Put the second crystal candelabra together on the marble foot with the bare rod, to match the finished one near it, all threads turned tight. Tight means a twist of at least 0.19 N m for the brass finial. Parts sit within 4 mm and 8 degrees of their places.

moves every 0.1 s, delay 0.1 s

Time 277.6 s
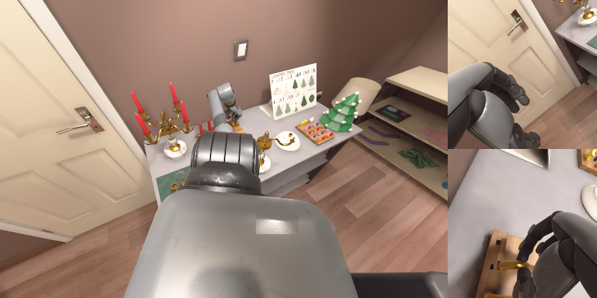C550 R514646431469595505592529525000t516534607i525553609m506545563r486543556e506603331 L384568210498600501541502409039t517481624i526425625m506425625r487460567e440545116 E416550

R509488489500482500500t505517491i499484488
R510489487499482500500t505519490i499482487
R510490486499482500500e519508487
R510489485500482500500t506520490i499481487
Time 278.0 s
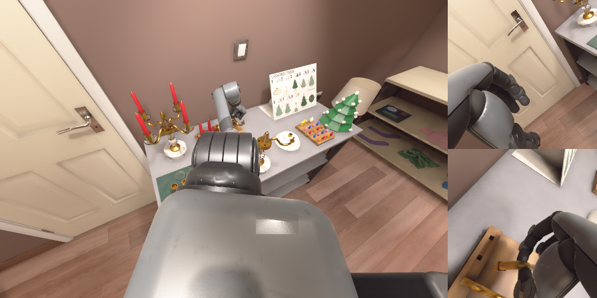C550 R518641425469595496582529549000t515535606i524553608m506545563r486543556e513607326 L384568210498600501541502409039t517481624i526425625m506425625r487460567e441545116 E416550

R511489484500482499500
R511489484499482499500
R511489484499482500500
R511489484500481500500
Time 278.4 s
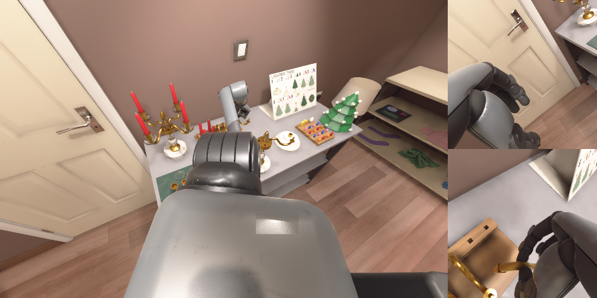C550 R522636418472595487566529570000t514535607i524553609m506545563r486543556e521610320 L384568210498600501541502409039t517481624i526425625m506425625r487460567e440545116 E416550

R511489484500481500500
R511489483500482500500
R511488483500482499500
R511488483499482499500
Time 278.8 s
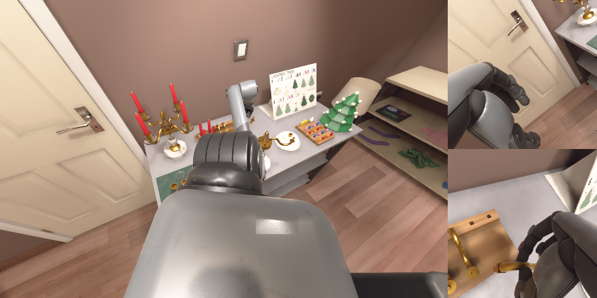C550 R527632410478595480544528585000t514535607i524553609m506545563r486543556e528611314 L384568210498600501541502409039t517481624i526425625m506425625r487460567e440545116 E416550

R511488483499482500500
R511489483500482500500
R511488483500482499500
R511488483500482499500
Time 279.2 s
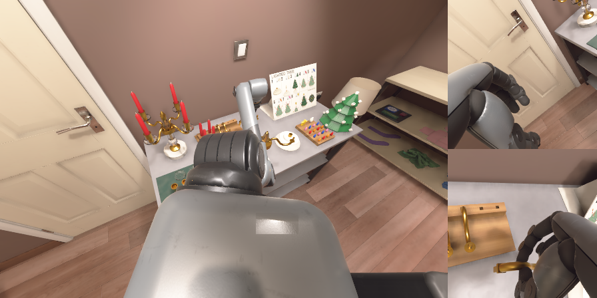C550 R532627403485596475519528594000t514535607i524553609m506545563r486543556e535610309 L384568210498600501541502409039t517481624i526425625m506425625r487460567e440545116 E416550

R511488483500482500500
R511487483500482500500
R510487483500482500500
R510488484500482500500
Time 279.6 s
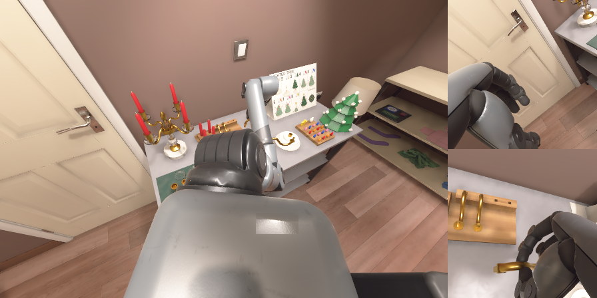C550 R537622395494596472493528596000t514535607i524553609m506545563r486543556e541608305 L384568210498600501541502409039t517481624i526425625m506425625r487460567e440545116 E416550

R510488484500482499500t508519490i499481485
R510487484500482499500e519490491
R509488484500482500500e524486489
R510488484500482500500e526484488
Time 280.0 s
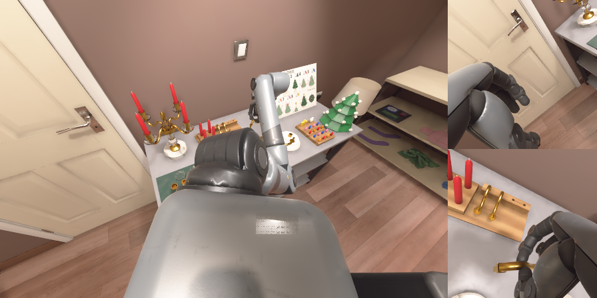C550 R541617388503596472467528590000t515535607i524553609m506545563r486543556e549604301 L384568210498600501541502409039t517481624i526425625m506425625r487460567e441545116 E416550

R510488485501482500500e525482488
R509489486501482500500e521484489
R508490486500482500500e515488492
R507492487500482500500
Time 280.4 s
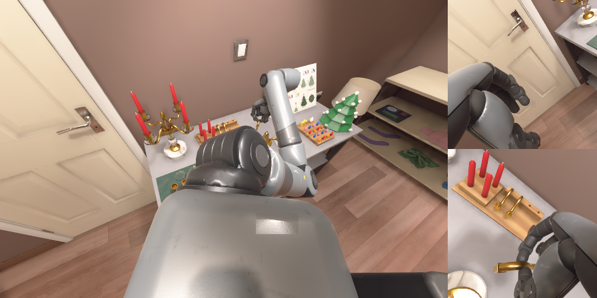C550 R545612382511596474444527578000t515535607i524553609m506545563r486543556e558598297 L384568210498600501541502409039t517481624i526425625m506425625r487460567e440545116 E416550

R507494488500482500500
R506496489500482500500
R505499491501482500500
R503504494501484500500
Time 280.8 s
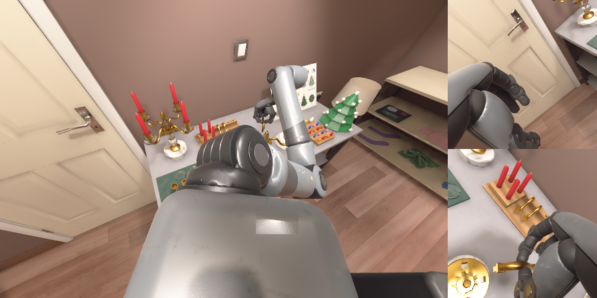C550 R548611377518596479424527560000t515535607i524553609m506545563r486543556e560595295 L384568210498600501541502409039t517481624i526425625m506425625r487460567e440545116 E416550

R502505497500488500500
hold
Rt509520490
hold
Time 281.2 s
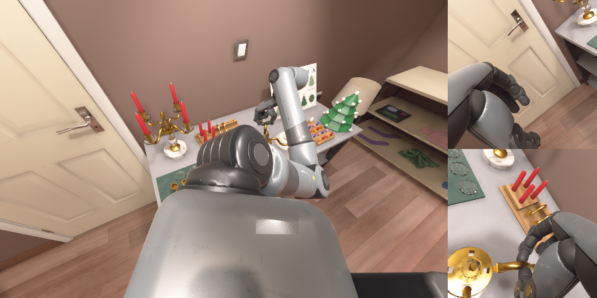C550 R549612377520596481418527551000t515535607i524553609m506545563r486543556e561595295 L384568210498600501541502409039t517481624i526425625m506425625r487460567e440545116 E416550

hold
R500500498501501500500
R500502496503502501500
R500503495504502501500
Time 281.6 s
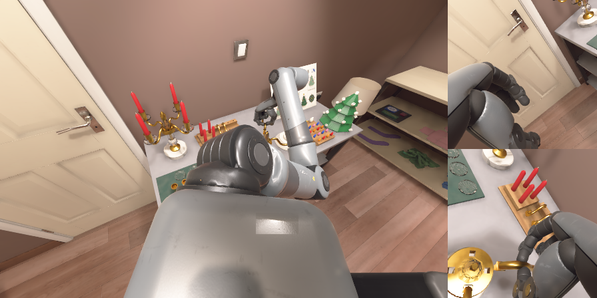C550 R549612376519597483419526553000t516535607i524553609m506545563r486543556e561596293 L384568210498600501541502409039t517481624i526425625m506425625r487460567e440545116 E416550

R501503494504502500500
R501502495504503500500
R501503495504503501500
R501504496503502501500
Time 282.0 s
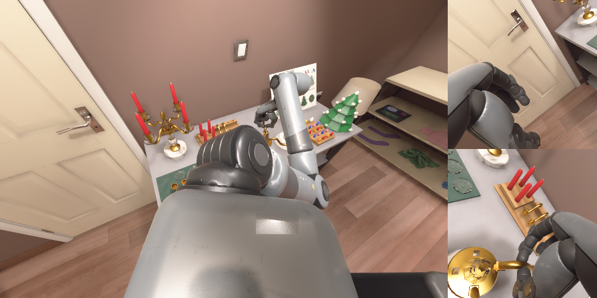C550 R549614374518598488421522557000t516535607i524553609m506545563r486543556e559598288 L384568210498600501541502409039t517481624i526425625m506425625r487460567e440545116 E416550

R500504498
R500503500
R500503500
R500503500
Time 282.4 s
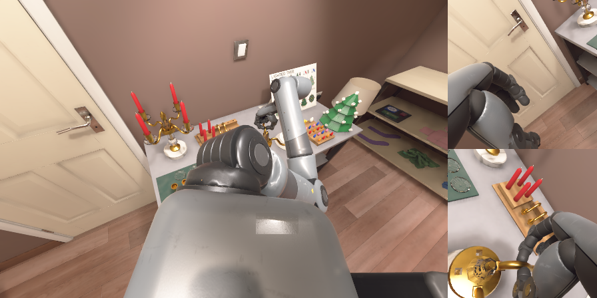C550 R549615373518598489421521558000t516535607i524553609m506545563r486543556e559599286 L384568210498600501541502409039t517481624i526425625m506425625r487460567e440545116 E416550

R500503500
R500499500
hold
hold
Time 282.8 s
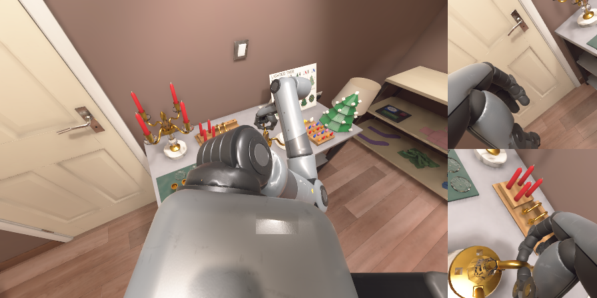C550 R549615374518598489421521558000t516535607i524553609m506545563r486543556e559599287 L384568210498600501541502409039t517481624i526425625m506425625r487460567e440545116 E416550

hold
hold
hold
R500496501
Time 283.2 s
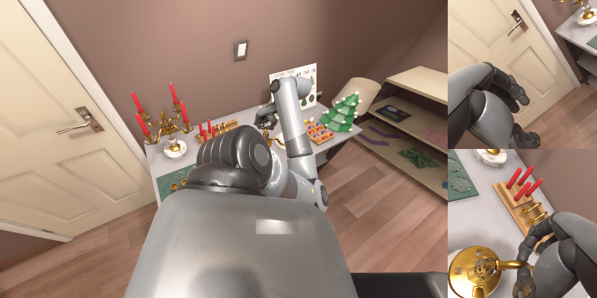C550 R549615374518598489421521558000t516535607i524553609m506545563r486543556e559599287 L384568210498600501541502409039t517481624i526425625m506425625r487460567e440545116 E416550

R500493504501500500500
R501493507
R501495508
hold
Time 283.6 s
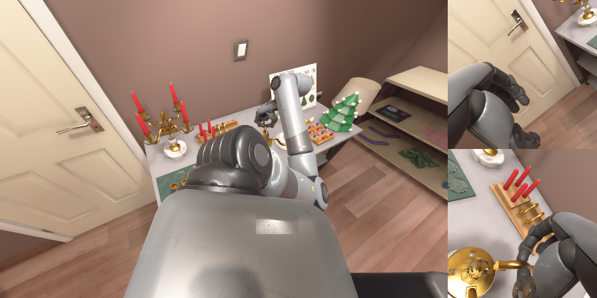C550 R549613376518598489421520558000t516535607i524553609m506545563r486543556e560598289 L384568210498600501541502409039t517481624i526425625m506425625r487460567e440545116 E416550

R500498501
R500499500
hold
hold
R500501498500498499500
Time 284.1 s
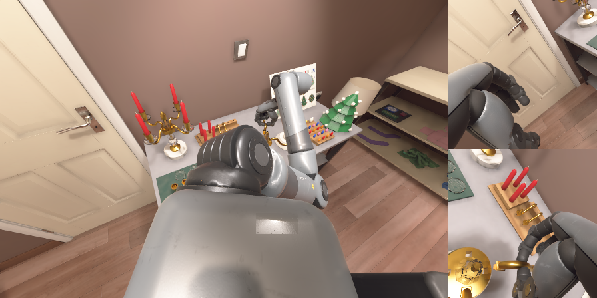C550 R549613376518598489421520558000t516535607i524553609m506545563r486543556e560597290 L384568210498600501541502409039t517481624i526425625m506425625r487460567e440545116 E416550

R500502495500497499500
R500501494500496500500
R500501494500496500500
R500503495500497499500
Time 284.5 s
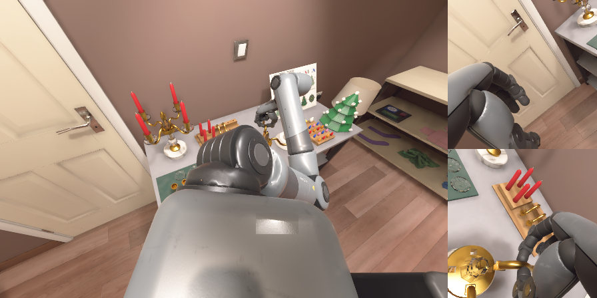C550 R549613375519598490419521554000t516535607i524553609m506545563r486543556e560598288 L384568210498600501541502409039t517481624i526425625m506425625r487460567e440545116 E416550

R500504496500498499500
R500504498500498500500
R500503500
R500503500
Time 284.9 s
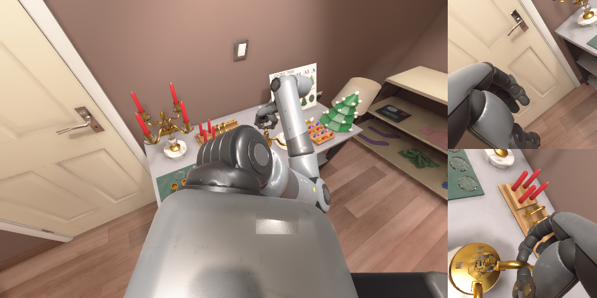C550 R549615373520598491417522552000t516535607i524553609m506545563r486543556e560598287 L384568210498600501541502409039t517481624i526425625m506425625r487460567e440545116 E416550

R500503500
R500503500
R500503500
R500504499
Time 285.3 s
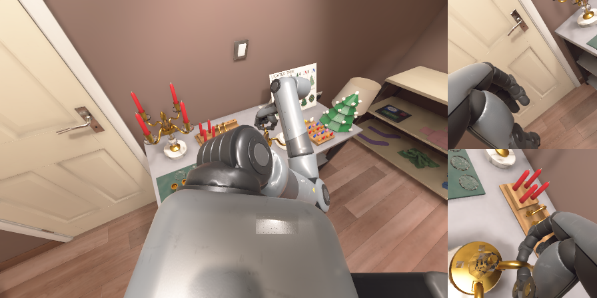C550 R549616373520598491417522552000t516535607i524553609m506545563r486543556e559598286 L384568210498600501541502409039t517481624i526425625m506425625r487460567e440545116 E416550

R500505500
R500505500
R500505500
R500505500
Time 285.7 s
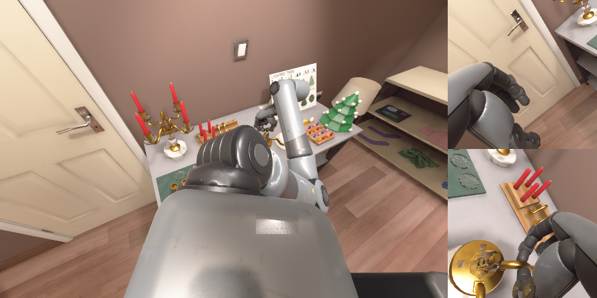C550 R549619373520598491417522552000t516535607i524553609m506545563r486543556e559599286 L384568210498600501541502409039t517481624i526425625m506425625r487460567e440545116 E416550

R500505500
R500504499
hold
R500499500t508519490i499482486
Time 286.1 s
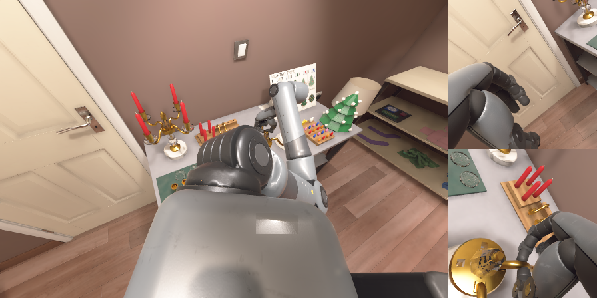C550 R549620373520598491417522552000t516535607i524553609m506545563r486543556e559599285 L384568210498600501541502409039t517481624i526425625m506425625r487460567e440545116 E416550

Rt508520489
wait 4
R500500499t505513494i499487491
Rt502503499i500496498
Rt500499500i500501500
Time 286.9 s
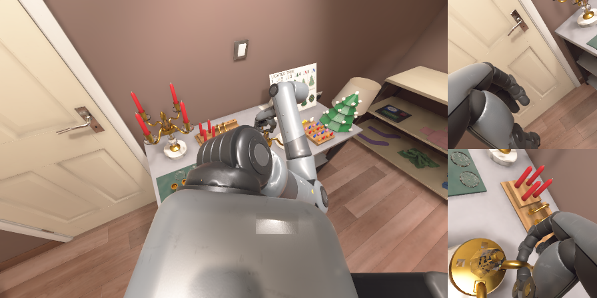C550 R549620373520598491417522552000t516534607i524553609m506545563r486543556e559599285 L384568210498600501541502409039t517481624i526425625m506425625r487460567e440545116 E416550

Rt500499500i500501500
Rt500498500i500501500
Rt501498499i500502499
Rt501495500i501507499m500499503r500499503
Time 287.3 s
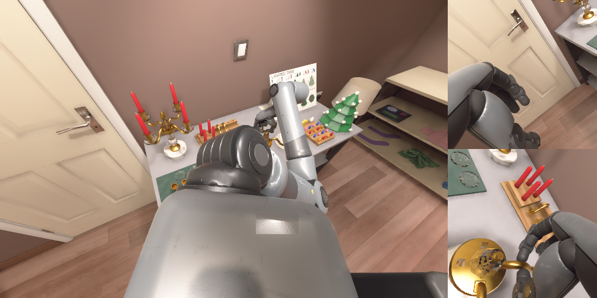C550 R549620373520598491417522552002t516532608i525555610m506545563r486543556e559599285 L384568210498600501541502409039t517481624i526425625m506425625r487460567e440545116 E416550

Ri501508499m500500506r500498506
Rt501498501i501505500m500500506r500498508
Rt500501500m500500506
Rt501503500i500499500m500500505r500500505
